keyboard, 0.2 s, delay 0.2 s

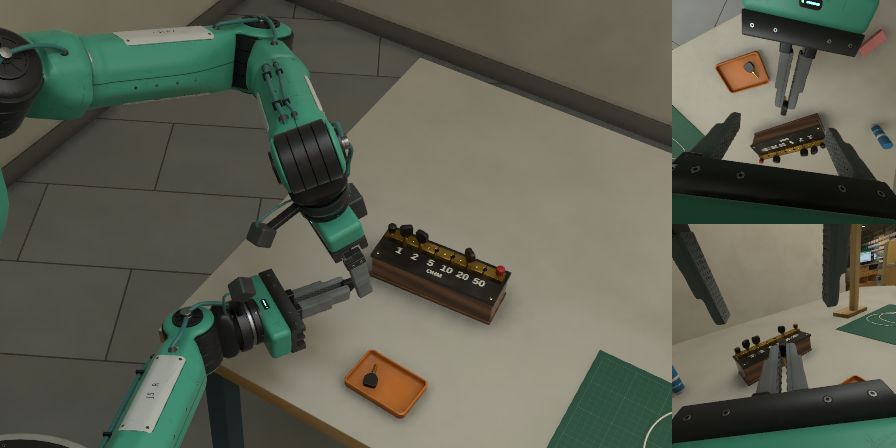R 26 1015 858, 90 0 44, 44 -1 -90, 7. L 33 955 862, 23 97 12, -44 0 90, 100. Camera 1942, 2 72 70, 100 -2 0

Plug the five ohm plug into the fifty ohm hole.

R> x7 L> d3 f7 w2 x40
